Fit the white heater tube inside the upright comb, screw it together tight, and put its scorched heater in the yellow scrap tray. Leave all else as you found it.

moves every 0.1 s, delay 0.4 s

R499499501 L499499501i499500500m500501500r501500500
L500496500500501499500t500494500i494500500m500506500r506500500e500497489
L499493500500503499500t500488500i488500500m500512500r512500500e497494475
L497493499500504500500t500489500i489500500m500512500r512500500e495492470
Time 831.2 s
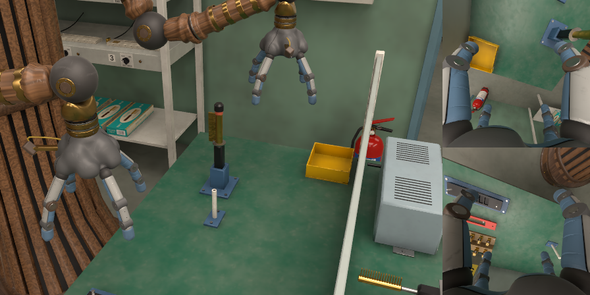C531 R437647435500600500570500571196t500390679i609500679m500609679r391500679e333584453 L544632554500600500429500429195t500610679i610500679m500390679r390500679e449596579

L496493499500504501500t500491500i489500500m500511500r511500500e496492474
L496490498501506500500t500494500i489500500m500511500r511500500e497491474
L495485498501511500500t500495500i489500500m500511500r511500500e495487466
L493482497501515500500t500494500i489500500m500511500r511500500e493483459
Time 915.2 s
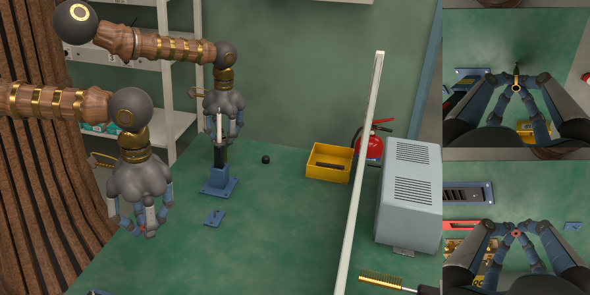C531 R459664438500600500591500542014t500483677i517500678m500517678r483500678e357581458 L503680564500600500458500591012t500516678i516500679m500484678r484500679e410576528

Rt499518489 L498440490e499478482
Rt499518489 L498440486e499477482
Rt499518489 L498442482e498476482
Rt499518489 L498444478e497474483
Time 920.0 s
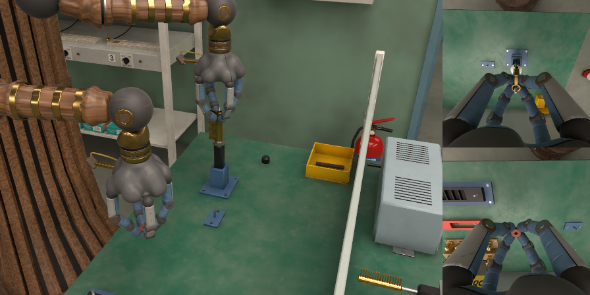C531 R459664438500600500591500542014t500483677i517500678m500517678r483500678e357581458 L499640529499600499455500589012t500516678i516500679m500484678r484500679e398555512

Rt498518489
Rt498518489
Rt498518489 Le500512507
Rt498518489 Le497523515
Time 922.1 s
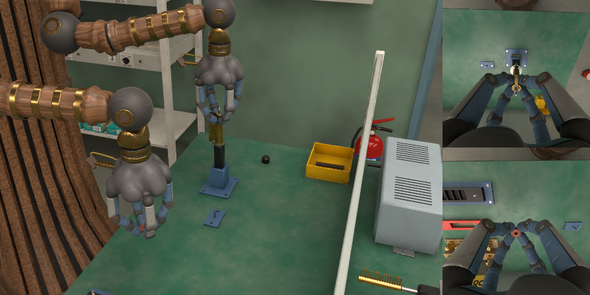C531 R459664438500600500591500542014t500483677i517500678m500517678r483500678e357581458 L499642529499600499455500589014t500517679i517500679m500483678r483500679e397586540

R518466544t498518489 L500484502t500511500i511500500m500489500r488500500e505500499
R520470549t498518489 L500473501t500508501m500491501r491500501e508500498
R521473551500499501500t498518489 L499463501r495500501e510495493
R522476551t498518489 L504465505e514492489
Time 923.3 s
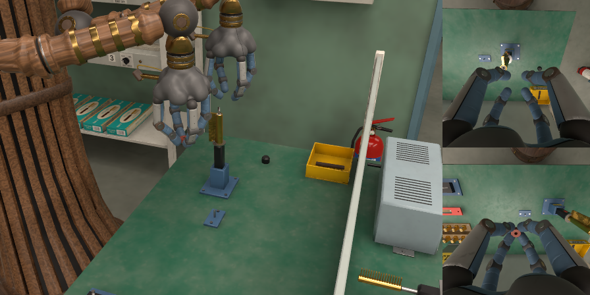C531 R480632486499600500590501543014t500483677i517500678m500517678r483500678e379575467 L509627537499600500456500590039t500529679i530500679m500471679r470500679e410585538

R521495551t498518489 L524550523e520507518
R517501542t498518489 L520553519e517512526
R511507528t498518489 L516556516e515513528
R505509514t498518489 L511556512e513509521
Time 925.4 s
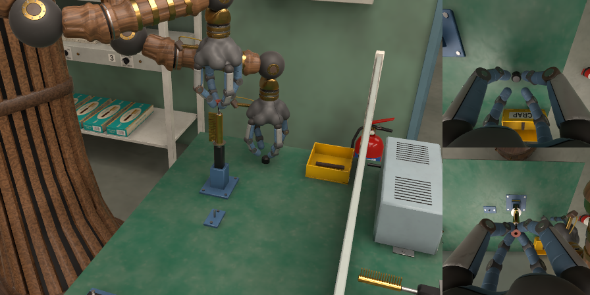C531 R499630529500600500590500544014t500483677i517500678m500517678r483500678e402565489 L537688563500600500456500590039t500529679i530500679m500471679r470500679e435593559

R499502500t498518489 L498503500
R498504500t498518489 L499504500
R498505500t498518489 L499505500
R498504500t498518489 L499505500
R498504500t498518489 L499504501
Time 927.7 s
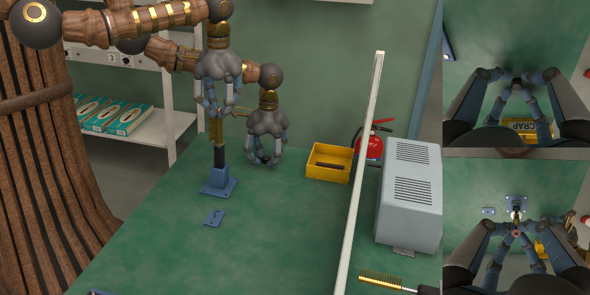C531 R499637529500600500590500544015t500483678i517500678m500517678r483500678e401567491 L537696563500600500456500590038t500529679i530500679m500471679r471500679e437594561

R498497500t500496500i505500500m500505500r496500500 Lt500495500i494500500m500505500r507500499
R498491500t500492500i509500500m500509500r492500500 Lt500497500i494500500m500502500r508500499
R498481500t500494501i507500501m500507501 Lt500500499i499500499m500500499r507500499
R498469499r495500501 L498492500500499500500t500494496i491500495m500510495r510500495
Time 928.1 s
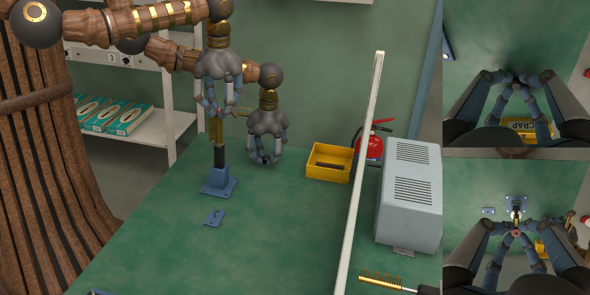C531 R499637529500600500590500545019t500481678i519500678m500519678r481500678e402567491 L537696563500600500456500590027t500523679i524500679m500476679r474500680e437594561

R495460496t500499501 L498482500500498500500t500486492i480500488m500520489r519500488e499496493
R485460486 L498466499500487500500t500480489i471500482m500528483r527500482e497493485
R472466474 L496453498500473500500i471500481e496489477
R462477464m500501500 L494445495500459500500i471500482m500527484e496483467
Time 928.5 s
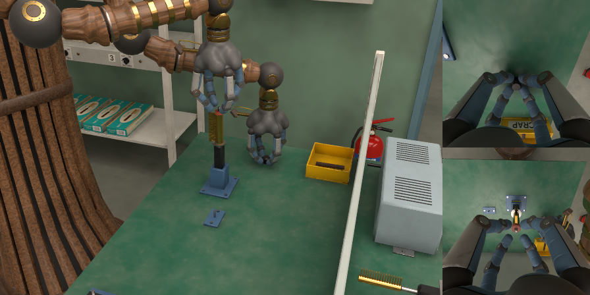C531 R499631529500600500590500544034t500473678i527500678m500526678r474500678e402566490 L537696563500600500455500589024t500521679i521500680m500477679r479500680e437594561

R457485459e469514469 L492441493500448500500r525501484e498475459
R455493458e465515471 L489440490500443501500e499468454
R456497457 L486441488500442501500e499463452
R457501459 L483444485501443501500e496459452
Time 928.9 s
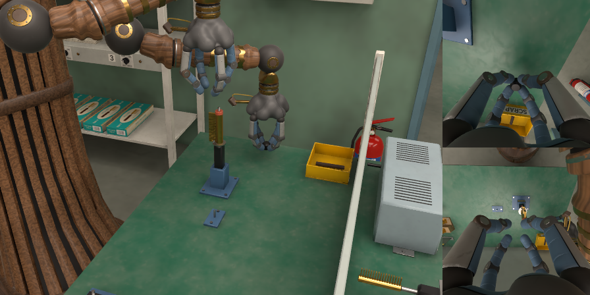C531 R492615521501600500590499544035t500473679i527500679m500527679r472500679e398566482 L536680563501600500432501574019t500518678i519500679m500479678r481499678e433592555

R457503460 L479447483501444502500e493457453
R458506461 L476452479500446501500e489455456
R460508462e462510483 L473457476500448501500
R463509465e463507484 L471462474501450501500
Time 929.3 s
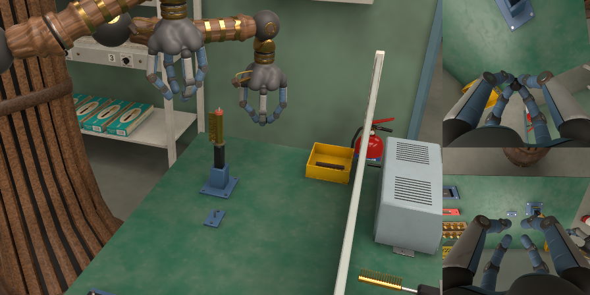C531 R473612502501600500590499544036t500472679i527500679m500528679r472500679e381574470 L531655558501600499400501498019t500518678i519500679m501480678r481499678e430580536

R466512468e466508489 L470469473501452501500
R470513472e469508494 L468474472500453501500
R478513480e477503492 L467480471500455501500
R487513488499500501500e486496487 L465487470501457501500i471499482m499527484
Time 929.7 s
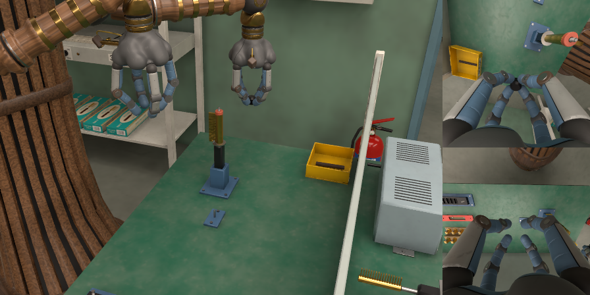C531 R456615485501600500590499544036t500472679i527500679m500528679r472500679e363581462 L521636549501600499431500427019t500518678i519500679m501480678r481499678e423561517

R494509495e494494489 L470496473501469501500
L478504480500483501500
L488508490500493501500
L496507497
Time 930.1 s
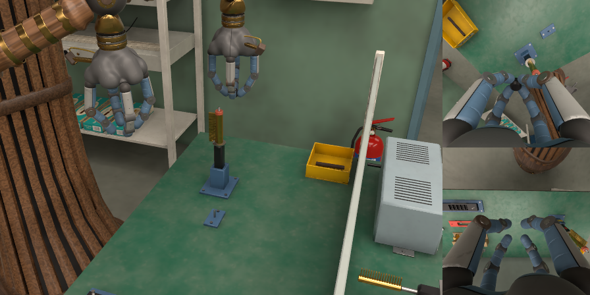C531 R445621474500600501590499544036t500472679i527500679m500528679r472500679e349585459 L507626536501600499494499400019t500518678i519500679m501480678r481499678e410543505

L500505501
L500503502
hold
hold
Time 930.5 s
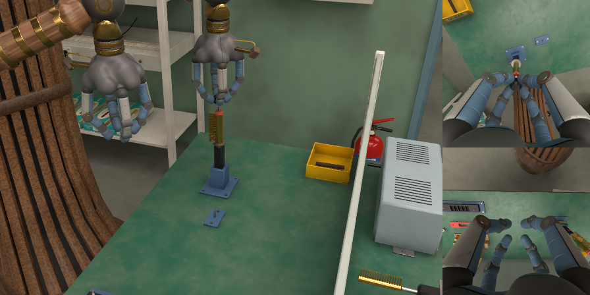C531 R444622473500600500590500544036t500472679i527500679m500528679r472500679e347584456 L499627528500600500518500402019t500518678i519500679m500480678r481499678e400536502

hold
hold
L500500502
R500500503 L501500503
L501500503
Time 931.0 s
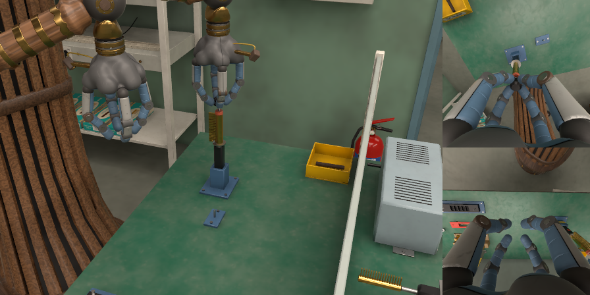C531 R444622473500600500590500544036t500472679i527500679m500528679r472500679e347584456 L499629528500600500518500402019t500518678i519500679m500480678r481499678e400537503

hold
Lt501483490i471498481r525502485
R500499501
hold
L500501500
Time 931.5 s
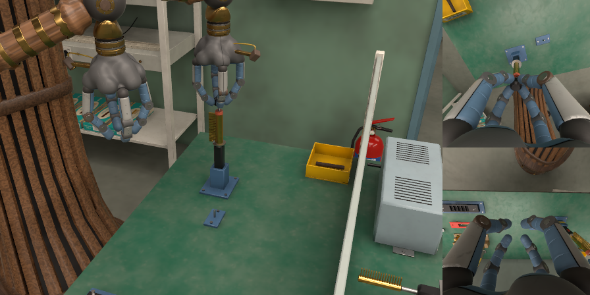C531 R444622474500600500590500544036t500472679i527500679m500528679r472500679e347584457 L499629529500600500518500402019t500518678i519500679m500480678r481499678e401537503

L500503499
L499504500
L499503501
L500503501
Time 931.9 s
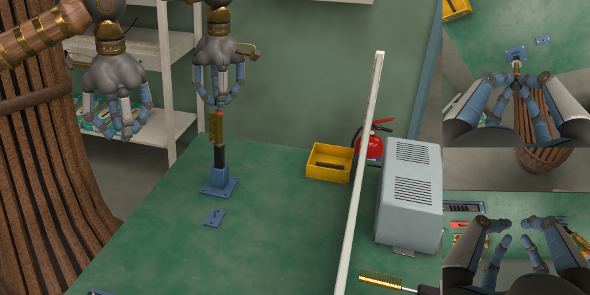C531 R445622474500600500590500544036t500472679i527500679m500528679r472500679e347584456 L499629529500600500518500402019t500518678i519500679m500480678r481500678e401537503

L500504502
L499504502t501482490r525500485
L499503501t501482490
Lt501482490
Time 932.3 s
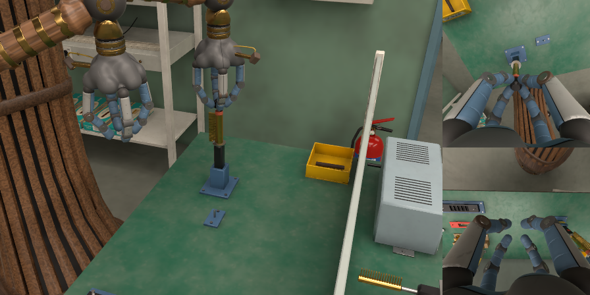C531 R445622474500600500590500544036t500472679i527500679m500528679r472500679e347584456 L499630528500600500518500402019t500518678i519500679m500480678r481500678e400538503

L500501501t501483490i472499482
Lt501483490
Lt501483490m501527484
L499501501499502500500t501483490
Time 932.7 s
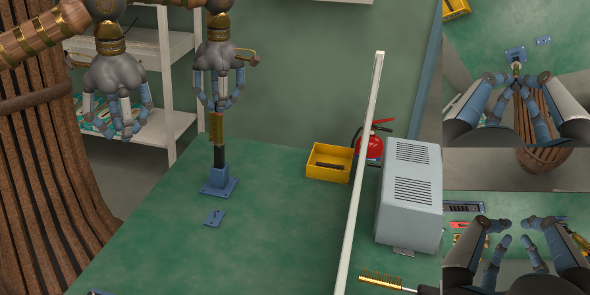C531 R445622474500600500590500544036t500472679i527500679m500528679r472500679e347584456 L499632528500600500518500402019t500518678i519500678m500480678r480500679e401539503

L499501501499508500500t501483490
L499501502500517500500t501483490
L500501502500530500500t501483490
L500501502500541500500t501483490
L499501502500547500500t501483490
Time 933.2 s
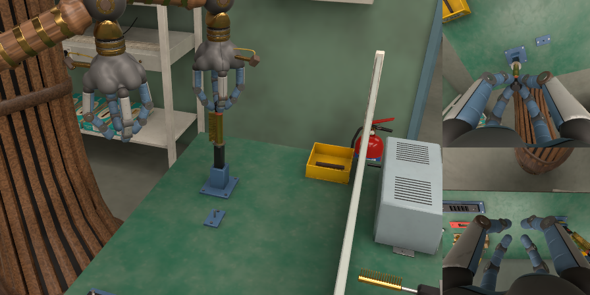C531 R445622474500600500590500544036t500472679i527500679m500528679r472500679e347584456 L499632528500600500516500401019t500518678i519500678m500480678r480500679e400539503

L499501502500551500500t501483490i472500482
L500501502500553501500t501483490
L500501502500554501500t501483490e501530519
L500501502500555501500t501483490
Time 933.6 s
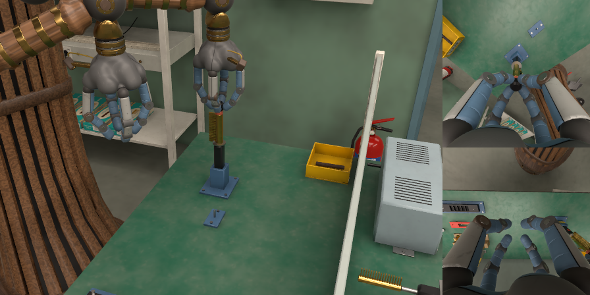C531 R445622474500600500590500544036t500472679i527500679m500528679r472500679e347584456 L499632528501600500467500406019t500518678i519500678m500480678r480500679e398546507

L500501501499555500500t501483490
L499501501499554500500t502483490
L499501502500554500500t502483490e504531526
L500501502500555501500t502483490
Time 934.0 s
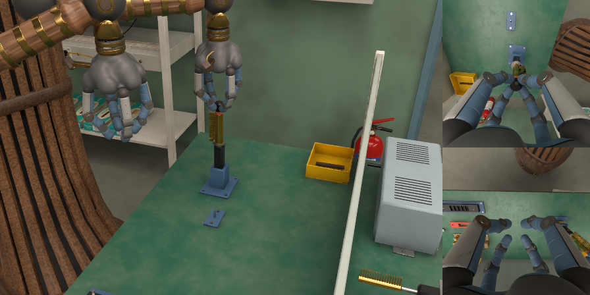C531 R445622474500600500590500544036t500472679i527500679m500528679r472500679e347584456 L499632529501600500410501457019t500518678i519500678m500480678r480500679e396559515

L500501501500555501500t502482490
L500501501500555500500t502482490e509529533
L499501502500555500500t502483490r525500484
L499501502500555500500t502482489
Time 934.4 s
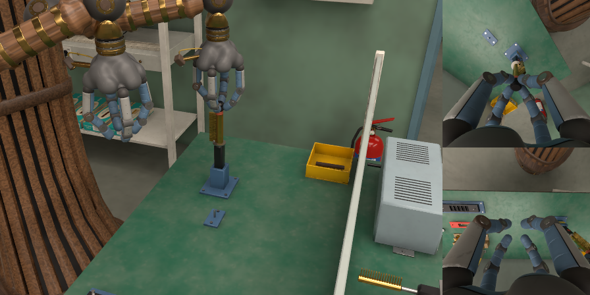C531 R445622474500600500590500544036t500472679i527500679m500528679r472500679e347584456 L499632529501600500404501527019t500518678i519500678m500480678r480500679e395573526

L500501501499554500500t502482489e515524533
L500501501499554500500t502482489
L500501501500554500500t502482489e516518531
L499501502500552500500t502483489e514513524
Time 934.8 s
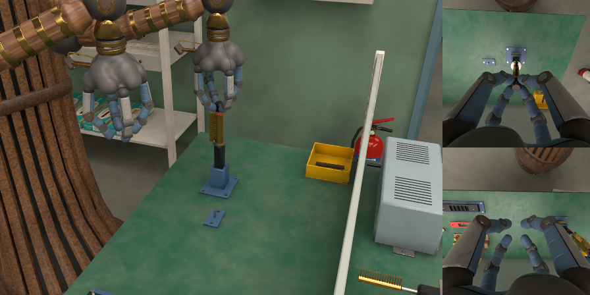C531 R445622474500600500590500544036t500472679i527500679m500528679r472500679e347583456 L499632529500600501463500593019t500518678i519500678m500480678r480500679e398586540

L499501501499549500500t502483490e508506512
L499501501499547500500t502483490e504501504
L499501501500545500500t502483490e502499500
L499501501500532500500t502483490r525500485e501499499
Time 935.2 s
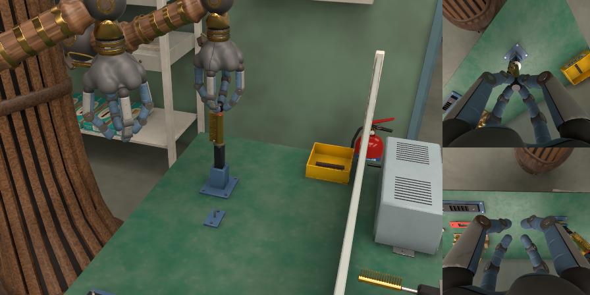C531 R445622474500600500590500544036t500472679i527500679m500528679r472500679e347584456 L499632529500600501542499591018t500518678i519500678m500480678r481499678e404596555

Lt502483490
Lt502483490
Lt502483490
L499499501t502483490
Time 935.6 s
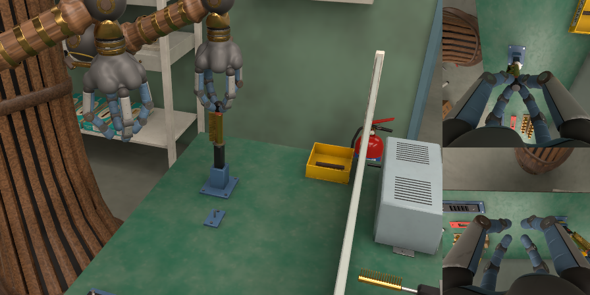C531 R445622474500600500590500544036t500472679i527500679m500528679r472500679e347583456 L499632529500600500589500545018t500518678i519500678m500480678r481500678e406598559

Lt502483490
Lt502483490
Lt502483490
Lt502483490
L499500501t501491495i485500492m500514493r513500493
L500500501500499500500t500499500i499500500m500501500r501500500
L500500501500496500500t500501500i501500500m500499500r499500500
L499501500500492499500t500501500i501500500m500499500r499500500
L499501500500482499500t500502499i501500499m500498499r498500499
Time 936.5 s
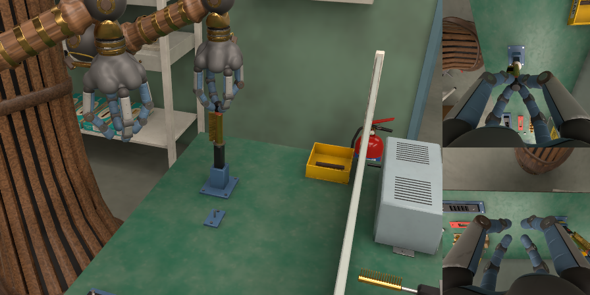C531 R445622474500600500590500544036t500472679i527500679m500528679r472500679e347584456 L499632529500600500591500541019t500518678i519500678m500480678r481499679e406598559

L499499501500468500500t500502499i502500499m500498499r498500499e492488478
L499498501500456500500t500506500i507500500m500494500r494501500
L499499500500448500500i506500500e488478463
L499499500500444500500t500504501m500497501
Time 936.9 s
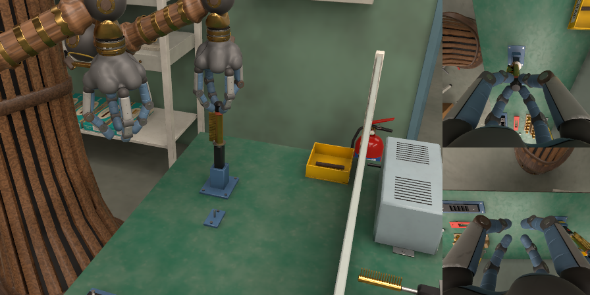C531 R445622474500600500590500544036t500472679i527500679m500528679r472500679e347583456 L499633529500600500589500546023t500520679i521500679m500478679r479499679e405598558

L499499500500442500500r499500500e490471460
L499499501501442500500
L499499501501443500500t500501500e494466462
L500499501501443500500
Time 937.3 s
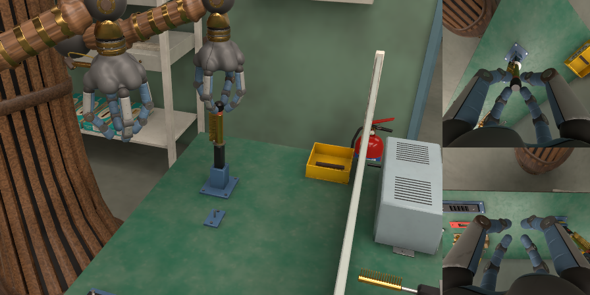C531 R445622474500600500590500544036t500472679i527500679m500528679r472500679e347583456 L499633529500600500545500589032t500525678i526500679m500473678r474500679e401591547

L500499501501444500500
L500499501501445500500e500467471
L499499501500445499500
L499499501500445499500
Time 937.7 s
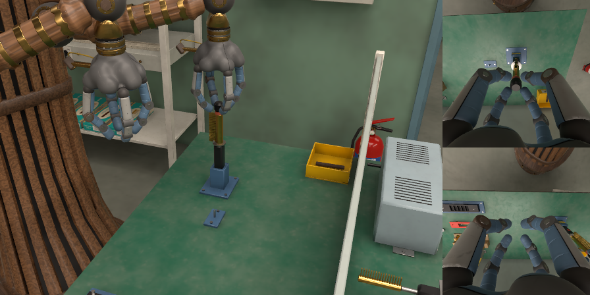C531 R445622474500600500590500544036t500472679i527500679m500528679r472500679e347584456 L499633529500600499451500587035t500527679i527500678m500472679r473500679e396578531

L499499501500446500500e506467477
L500499501500447500500
L500499501500448500500
L500499501500448500500e509469483
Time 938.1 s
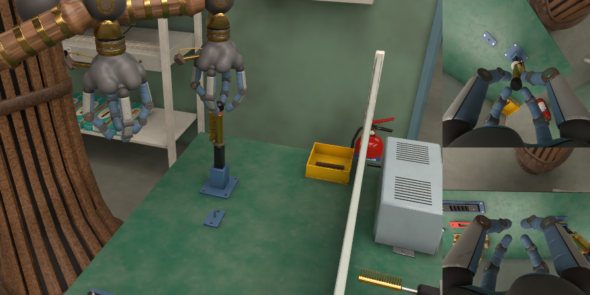C531 R445622474500600500590500544036t500472679i527500679m500528679r472500679e347583456 L499633529500600499402500521035t500527679i527500679m500472679r473500679e395564518

L500499501501449500500
L500499501501449500500
L499499501500451500500
L499499501500455500500
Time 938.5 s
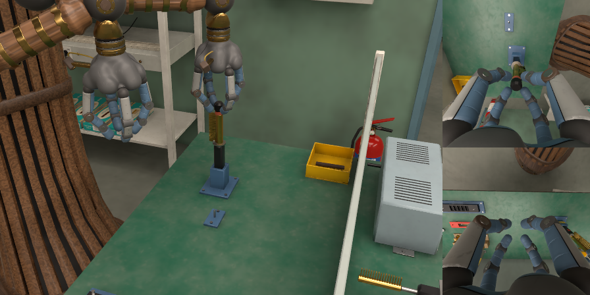C531 R445622474500600500590500544036t500472679i527500679m500528679r472500679e347583457 L499633529500600499417500445035t500527679i527500679m500472679r473500679e397550509

L500499501500468500500e508482493
L500499501500486500500
hold
hold
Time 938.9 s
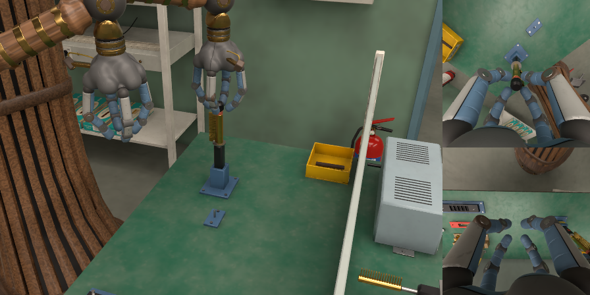C531 R445622474500600500590500544036t500472679i527500679m500528679r472500679e347583457 L499633529500600500477500403035t500527679i527500679m500472679r473500679e401538503

hold
Lt500495500i496500500m500505500r505500500
L499500501500502500500
L499500501500504500500t500495500i496500500m500505500r505500500
L500500501500505500500t500495500i495500500m500506500r505500500
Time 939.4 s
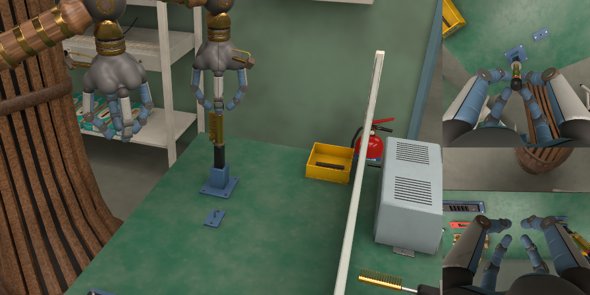C531 R445622474500600500590500544036t500472679i527500679m500528679r472500679e347583457 L499632529500600500498500400035t500527679i527500679m500472679r473500679e403533501

L500499502500506500500t500495500m500505500r505500500
L500499502500510500500t500495500i495500500m500506500r505500500
L500500501500523499500t500500499i498500500m500501499r501500500
L500500501500536499500t500493496i490500495m500512494r511500494
